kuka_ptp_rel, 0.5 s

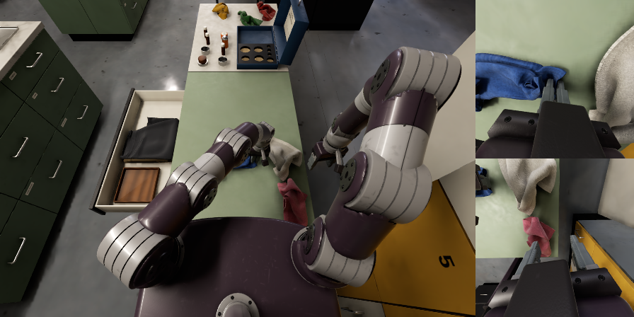R joints 20 29 23 110 0 18 -30, 384 -305 329, 0 0 -100, 17 -98 0, 61. L joints -33 96 -5 44 -7 48 39, 508 -81 143, 1 11 -99, 1 -99 -11, 8. Torso joints 838. Base. Head 0 60. Camera 9 -2 1024, 50 0 -87, 0 -100 0

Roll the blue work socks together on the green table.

L: PTP_REL {A1 -0.03, A2 -0.13, A3 0.09, A4 0.22, A5 -0.19, A6 -0.22, A7 0.15}
L: GRIP(3.2)
